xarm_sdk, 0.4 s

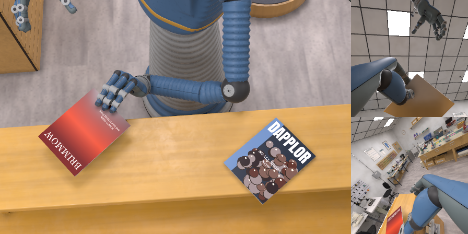R 623 -53 344, 44 78 -45, 81 -56 -18, 154, tips 26 -17 196, 37 167 198, 7 168 200, -22 168 194. L 682 215 91, 95 17 25, 25 4 -97, 0, tips 27 -61 197, 38 -87 201, 7 -86 200, -22 -85 193. Camera 1010 977 1778, -26 -29 -92, -67 74 -5
right.set_servo_cartesian([623.4, -52.8, 343.6, -157.6, -61.1, 35.5])
right.set_gripper_position(850)
right.move_thumb(26.3, -17.3, 196.4)
right.move_index(37.1, 167.1, 198.5)
right.move_middle(7.0, 167.9, 199.6)
right.move_ring(-22.1, 168.4, 193.7)
left.set_servo_cartesian([681.8, 214.6, 90.6, -75.4, -0.4, -79.9])
left.set_gripper_position(0)
left.move_thumb(27.4, -60.8, 197.0)
left.move_index(37.6, -87.1, 200.8)
left.move_middle(7.4, -85.7, 199.5)
left.move_ring(-22.3, -85.3, 193.2)

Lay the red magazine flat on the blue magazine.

right.set_servo_cartesian([622.2, -52.6, 344.2, -157.7, -61.2, 35.6])
left.set_servo_cartesian([679.0, 214.2, 92.2, -74.7, -0.2, -79.9])
left.move_thumb(29.6, -88.7, 186.4)
left.move_index(35.8, -66.5, 192.2)
left.move_middle(7.9, -76.9, 195.2)
left.move_ring(-21.2, -83.3, 192.1)
